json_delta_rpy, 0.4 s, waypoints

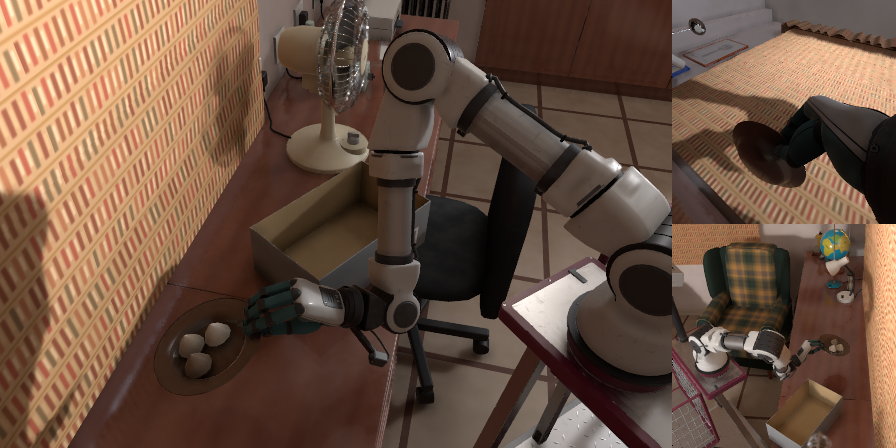R 742 -394 897, 91 -32 -26, 30 9 95, 0, tips 17 39 122, 21 52 125, 5 50 125, -12 49 121. Camera 924 116 1585, -40 -62 -67, -85 52 1

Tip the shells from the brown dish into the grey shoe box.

{"arm": {"position": {"x": -2.1, "y": -0.9, "z": 0.3}, "rotation": {"roll": -0.1, "pitch": -0.4, "yaw": 0.0}, "thumb": {"thumb_x": 0.6, "thumb_y": 28.0, "thumb_z": -14.0}, "index": {"index_x": -1.6, "index_y": -24.0, "index_z": -13.0}, "middle": {"middle_x": -0.1, "middle_y": -10.3, "middle_z": -6.8}, "ring": {"ring_x": 0.4, "ring_y": -3.2, "ring_z": -1.5}}}
